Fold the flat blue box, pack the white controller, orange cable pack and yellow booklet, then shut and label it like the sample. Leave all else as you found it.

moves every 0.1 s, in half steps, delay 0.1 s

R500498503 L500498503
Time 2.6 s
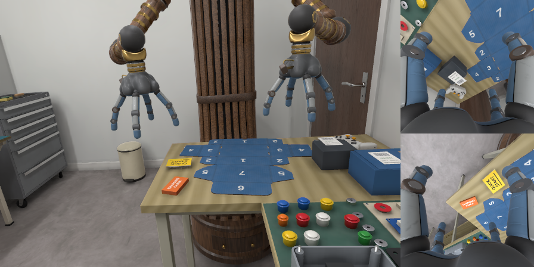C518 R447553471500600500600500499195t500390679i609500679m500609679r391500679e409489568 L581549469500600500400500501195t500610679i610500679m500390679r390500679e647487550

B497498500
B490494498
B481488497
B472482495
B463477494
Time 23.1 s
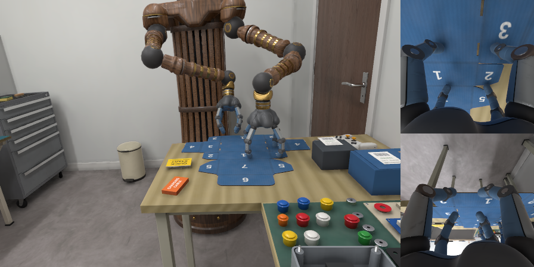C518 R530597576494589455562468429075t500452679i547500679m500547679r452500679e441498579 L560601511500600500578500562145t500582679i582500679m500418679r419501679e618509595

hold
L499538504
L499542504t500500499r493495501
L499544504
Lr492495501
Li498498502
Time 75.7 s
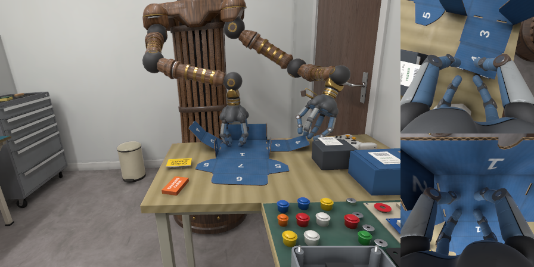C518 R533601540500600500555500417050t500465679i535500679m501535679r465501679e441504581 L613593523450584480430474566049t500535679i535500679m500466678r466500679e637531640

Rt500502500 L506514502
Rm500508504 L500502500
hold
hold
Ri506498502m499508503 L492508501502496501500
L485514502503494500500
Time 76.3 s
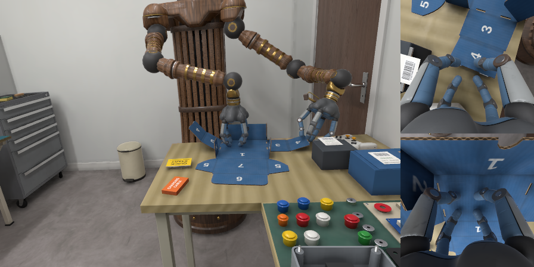C518 R533601540500600500556500417050t500465679i535500679m500534679r465500679e441504581 L614596523450584480427471563049t500535679i535500679m500466678r465500679e637532640

L480508504500498500500
L479496506497504500500
Rt500503499 L481488507494510498500
L483482507493514496500
L475478510493516496500e506494505
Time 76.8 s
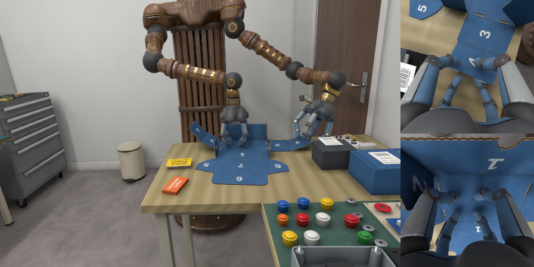C518 R533601540500600500556500417050t500465679i535500679m500535679r465500679e441504581 L610597524450584480428473564049t500535679i535500679m500466678r465500679e635534642

L463478512490518496500e506498508
L451486513488518495500
Rt500502500r496499502 L447496515488520495500
Ri505499503m499509504 L453498515491516495500
L460492513494512495500m501500501
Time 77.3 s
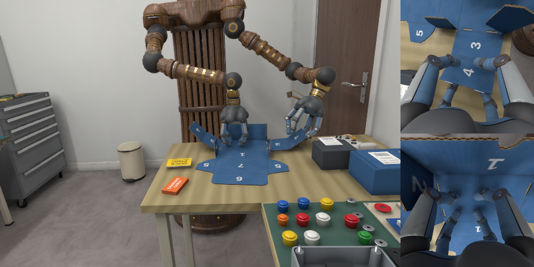C518 R533601540500600500556500417049t500466679i535500679m500534679r465499679e441504581 L599593527451585480439483577050t500535679i535500679m499465679r465500679e636536646

L467474511494510492500
Rm498509503 L471456509492510488500m502501500e514482499
L469444508493508486500e518476497
Rt500501500 L465438509493506486500m502502499e516476490
L457432510496504486500e515476486
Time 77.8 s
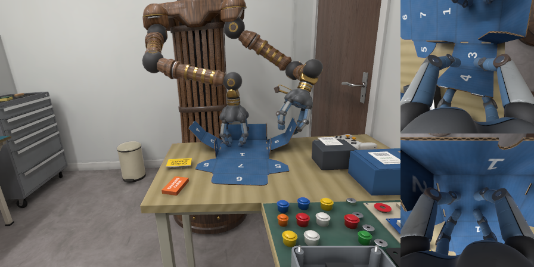C518 R533601540500600500556500417049t500466679i535500679m500535679r465500679e441504581 L590584530458588478445494584052t500535679i535500679m499464680r465500679e638534647

Rm498509503 L448430511496500486500m502503499e511472478
Rr497499502 L438436513498500487500e508474473
L434446514498498487500m501502499e502478467
Rr497500502 L438464513498496490500m499500500e495488469
L445482511500494494500r501501500e491498474
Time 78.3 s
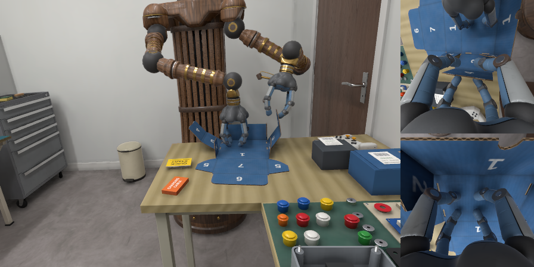C518 R533601540500600500556500417049t500466679i535500679m500535679r465500679e441504581 L576567533470592475445505584049t500535679i535500679m501466679r464499679e641527642

Rm498509503 L468494506m499499500r502501500
Ri506499502
Rt500500501
Lr502501499
L500496500t500497500i497500500m500502500r504501500
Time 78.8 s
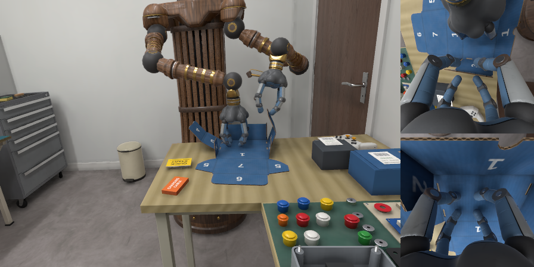C518 R533601540500600500556500417050t500466679i535500679m500536679r465500679e441504581 L569564534473593474443506582050t500535679i535500679m500466679r465500679e640527638

Ri506500503m498508503 L514482496t500495500i495500500m500504500r506501500
Rt500499500 L529468494t500495500i495500500m500504500
Rm498507503 L534468498500504497500t500499500i499500500m500501500r502500499
L527478502500508497500t500497498i495500498m500505498r506500497
Rr498500502 L512494513497518495500t500494497i491500496m500509496r510500495
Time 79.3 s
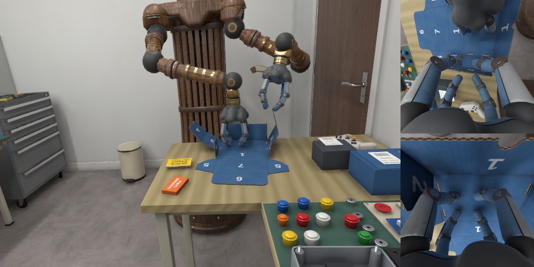C518 R533601540500600500556500417050t500466679i535500679m500535679r465499679e441504581 L575559534473593474445507583041t500530679i530500679m500469679r470500679e642524639

Rt500499501 L499510526495528493500t500493497i491500496m500509496r510500496e511492515
Rr498501502 L492518530494534492500t500495498i493500497m500507497r507500497
L492520530492536491500t500504502i504500503m500495503r495500503
Rm498507503 L494520532495536490500i507500504m500493504r491500504
L492520533495536490500r492500504
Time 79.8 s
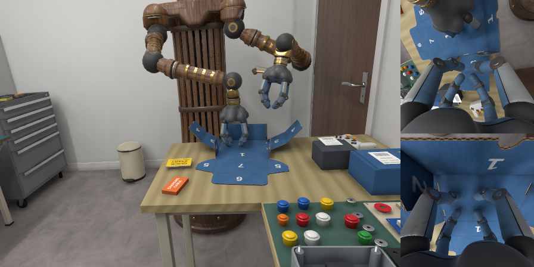C518 R533601540500600499555499417050t500466679i535500679m500536679r465499679e441504581 L575561540473593477469515594027t500524676i522500675m500477675r479500675e645522643

Rm498506503 L491518532495536490500
L491518532495536490500e511488512
L494518532495536490500e512486513
Ri505501503 L494520532494536492500i501500500e509490514
Rr498502502 L491520532494536492500
